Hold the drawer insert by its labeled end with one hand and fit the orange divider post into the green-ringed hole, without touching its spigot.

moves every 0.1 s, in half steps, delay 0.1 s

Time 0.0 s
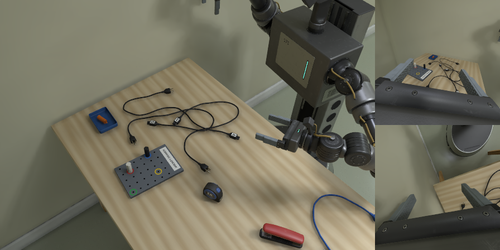C548 R524731644500600500546500411110e550660584 L558727449414507551551519584110e668760416

hold
B504500505
B515500517
B530501533
L495506493 B543502547
R492502490 L495506491 B553503557
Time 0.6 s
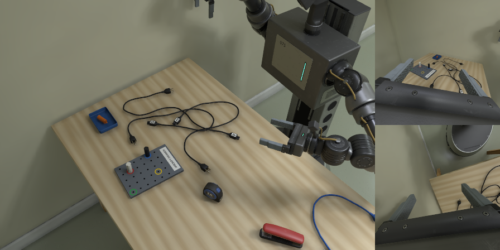C548 R513731633500600499552500415110e544660577 L559726440411507545545519587110e670760414

B558503562
R501498498 B559503563
B554503558
B547502551
B535501538
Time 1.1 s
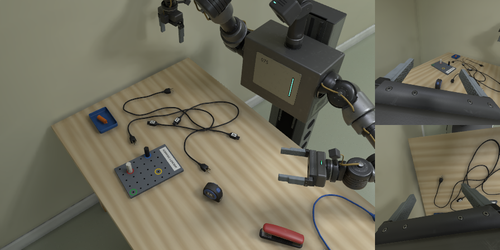C548 R476731584500600500570500429110e521660538 L566727408403507524525518595110e680760409

B521501523
hold
R505498512 L502494510
L499496506
hold
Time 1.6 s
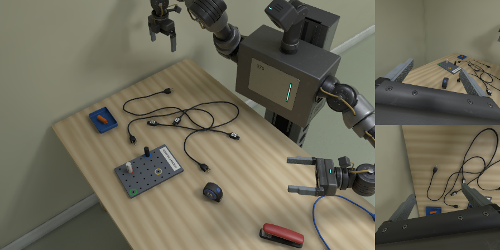C548 R470731573500600500574500433110e515660525 L569726401402507518519519596110e683760407

hold
hold
hold
hold
hold
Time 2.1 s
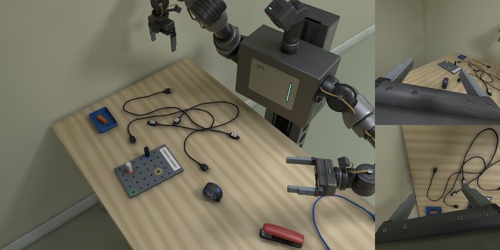C548 R470731573500600500574500433110e515660525 L569727401402507518519519596110e683760407

hold
R477514493503486504500
R455530488506472505500
R438540481510464507500
R432540478510464507500
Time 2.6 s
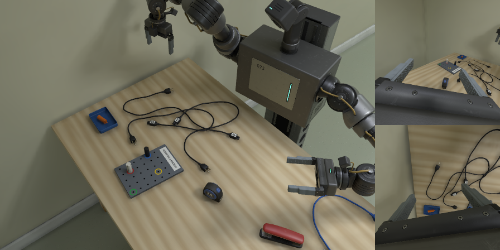C548 R465735571498600503581504442110e512662523 L569727401402507518519519596110e683760407

R433540477509464509500
R432538474509464509490
R430538470512464508500
R429538468512462506482
R428540465512462506500
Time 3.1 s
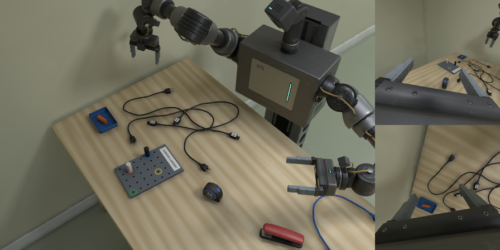C548 R447745565490599510595513471093e503672517 L569727401402507518519519596110e683760407

R429538463512464506492
R430538461512464506500
R431538460513464505491
R432538458513464505500
R432538458514464503492
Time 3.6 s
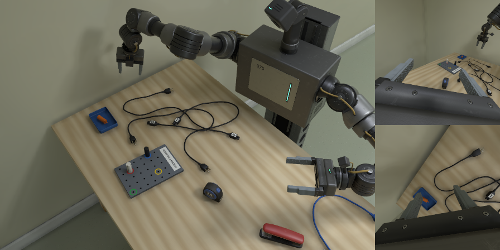C548 R430754555482597517598518503075e496684510 L568727401402507518519519596110e683760407

R436540458516466504500
R439540457516466504493
R442540456516466504500
R444540455517464502493
R448542457518464500500
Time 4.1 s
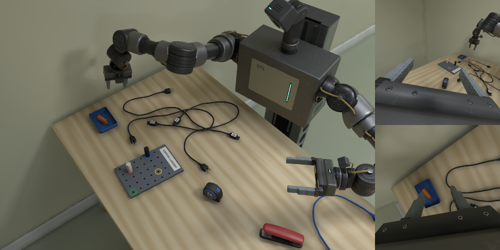C548 R415764544474594523592517535054e491696506 L568727400402507518519519596110e683760407

R450542458518466500493
R454542463518466500500
R460542464518466500500
R465542468518466500500
R468544470518468500500
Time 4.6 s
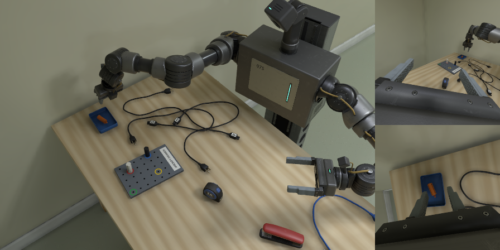C548 R403775534467590529578508562046e487709502 L568727401402507518519519596110e683760407

R473550475518474500500
R476556476513480500497
R483556485507490499497
R491548491503496499497
R497530496
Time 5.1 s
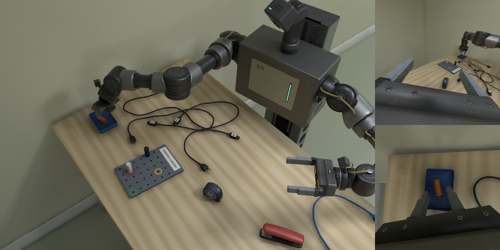C548 R397788529463587533566499575043e486722500 L568727400402507518519519596110e683760407

hold
hold
hold
hold
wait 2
R494518508499502502491
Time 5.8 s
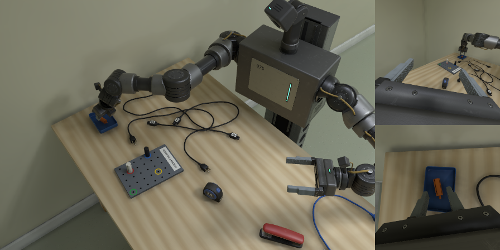C548 R397791528462586533566500575043e485724500 L568727401402507518519519596110e683760407

R487536511497502501500
R487546511
R490540506
R497532505
R499522502
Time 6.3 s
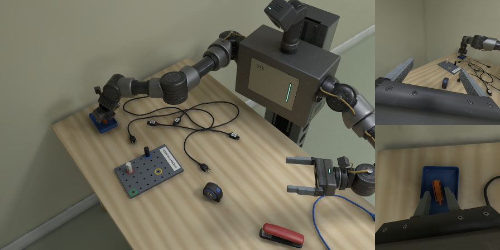C548 R395799530463587533566500575034e483729502 L568727401402507518519519596110e683760407

R500512500
hold
hold
R500498500500500500466
hold
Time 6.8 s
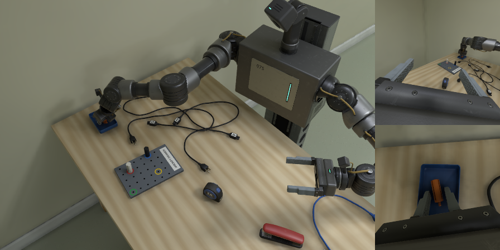C548 R395801531462587533566501575034e482731502 L568727401402507518519519596110e683760407

hold
hold
hold
hold
R500484500 L476502503508504497500
R500464500 L450504506518508496500
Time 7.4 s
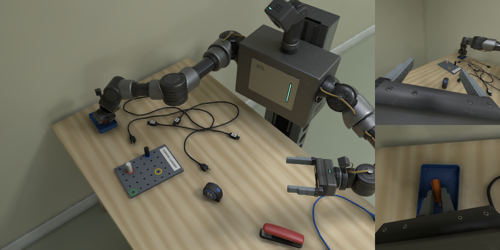C548 R395801530462587533566501575018e482731502 L568727401402507518519518596110e683760407

R505442496500494500500 L430506509526510493500
R513430489497488496500 L423506510527512491500
R524426479497476494500 L417504516528512490500
R534430470495468493500 L415502521526512489500
R541440465495462493500 L412502527526510489500
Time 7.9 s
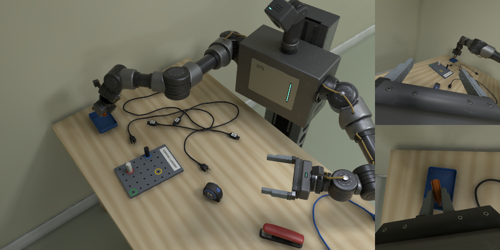C548 R398786527461588527557501582018e485722501 L550728403405509530529495596110e664762400

R543444466493462492500 L412502527525510491491
R545446465495462493500e534452491 L415502530523510490500
R546446463494462495500e536450492 L415502533523510490485
R548446464493462496500e539448493 L417502538522510489500
R548444464494462499500e541440499 L418502541522510489494
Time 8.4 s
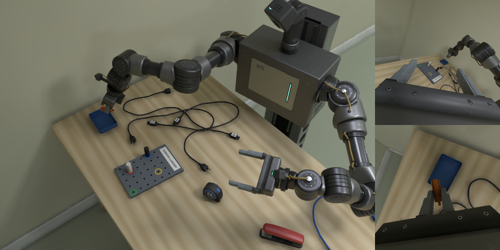C548 R409772518460591509527503596018e495710497 L528729410409509540537472589095e639762396

R551444463494460499500e544434502 L419502544522508489500
R546448468494464499500e543430509 L426504543520508488500
R531466480496476500500e531432518 L453502530513504493500
Re518438525
R503498499e509442530 L497500501
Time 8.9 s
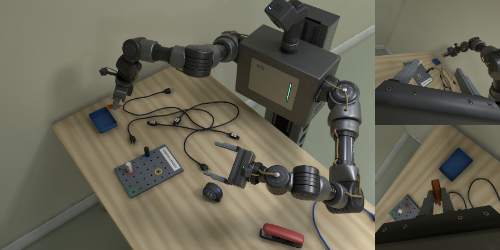C548 R419761511459591493500507600018e505694498 L512729420413510548539456581089e620760398

Re509444531 L501500498500500500500
Re505448534
Re504450536
R504494497500496500500e506450537 L494500503501500498493
R522476484497484501500e522454527 L468502522507504495500
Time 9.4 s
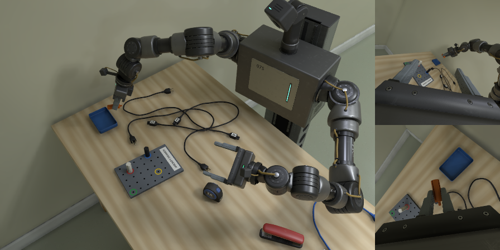C548 R419761511460591493500508600018e507681506 L512730419413510548539456581089e620761398

R537464476496474503500e534460517 L448502536514506491500
R528472481496480503500e527468518 L459502531513506493500
Re508474524 L484502514
R504496497500496500500e500476527 L495500504501500498494
R519482490499486502500e516472522 L475502518507502495500
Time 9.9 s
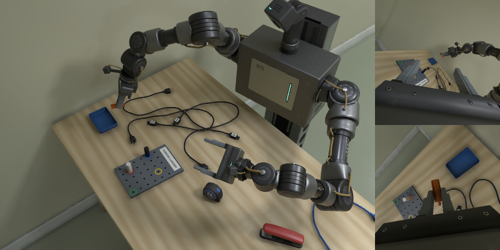C548 R424755508460590486487509599018e512672512 L504730425415511552540448576076e612760400

R536464478495472504500e533468519 L449504541514506491493
R547456470494464508500e541462526 L432508557518508487500
R550458469494462508500e539458534 L430508561519508485494
R550462469493462510500e535462532 L433510564519510485500
R548466473493462510500e531470527 L436510566519510485493
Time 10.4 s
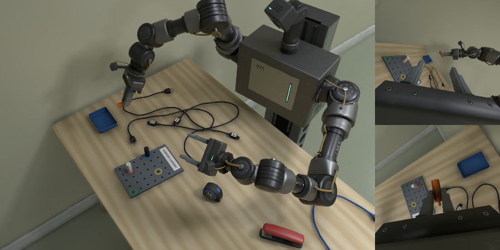C548 R434747502460587472461511591018e519663518 L490732436419512558538435566063e599758404

R545472474493462510500e526474529 L440514568520508483500
R545476474494462512500e524476528 L439516570520508483494
R541482476493464514500 L443518572521510482500
R541488478493464514500 L445520571521510482493
R538498479493464514500 L451526569520510479500
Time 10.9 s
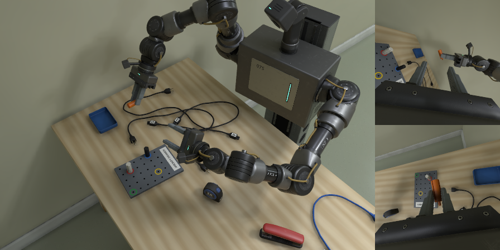C548 R445741495463581455433510574018e526657525 L475736453427512567533420550044e582756414

R535504480492466516500 L453530568520510479500
R532512483491466518500 L460530565518510478500
R531518484492466520500e484510492 L466534561518510478500
R527530487492466520500e468516488 L470540554517508480500
R524542488492470520500e454516492 L474548550516508481500
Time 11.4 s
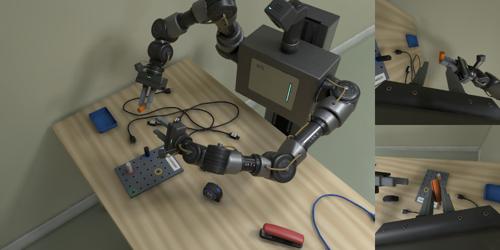C548 R453743491467572439413502550018e525656526 L465743470435513575520408533043e569753425

R519562490494480512500e444522491 L480552539
R515578492e443532480 L484552530503502495500
R511576497 L489548517
R506558497 L494538508
R502534501 L499524502
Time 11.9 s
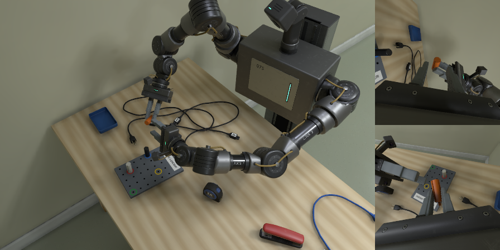C548 R457759489469567433408497539018e513663522 L460756477438513578514405527043e564756433

R502512501 L502510501
hold
hold
hold
L494506511500500500495
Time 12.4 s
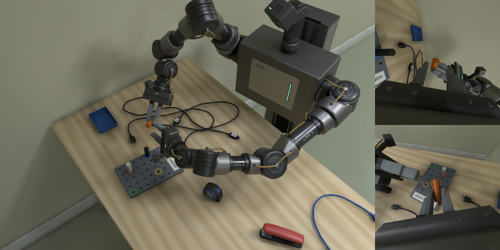C548 R457762489469567433408497539018e510665520 L460758477438513578515405527043e564758433

L487512520500502500490
L483514529
L482512531
L484510528
L486506522
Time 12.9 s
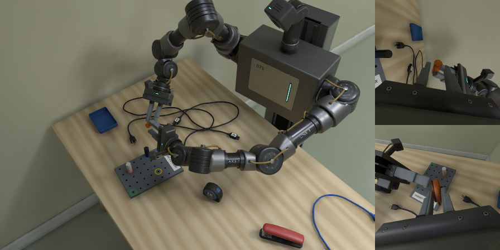C548 R457762489469567433408497539018e510665520 L457761483439513578515405527033e562758437

L492502516
L494502512
hold
L498500504
hold
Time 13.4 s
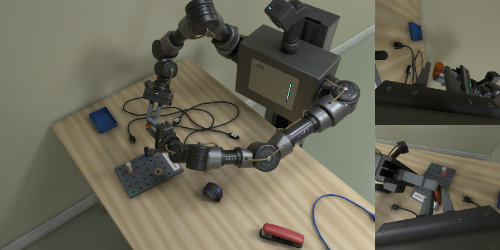C548 R457762489469567433408497539018e510665520 L455761486439513578515405527033e560757440

L500498500500500500467
hold
hold
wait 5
R500500500500500500518
hold
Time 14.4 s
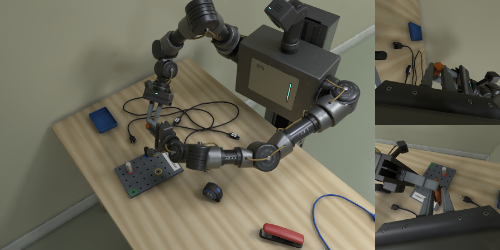C548 R457762489469568433408497539018e510665520 L455761486439513578515405527019e560757440

hold
hold
hold
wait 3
L498506495
L493516483
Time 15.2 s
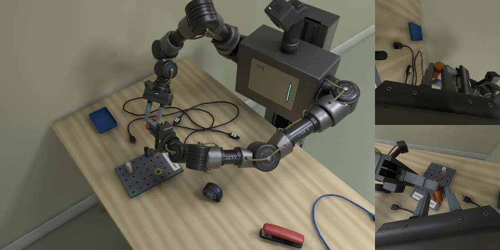C548 R457762489469568433408497539036e510665520 L455761486439513578515405527019e560757440

L486524470496498503500
L482528461488492505500
L480528456480486508500
L480522451472482510500
R504504497502496501496 L480516451469480511500
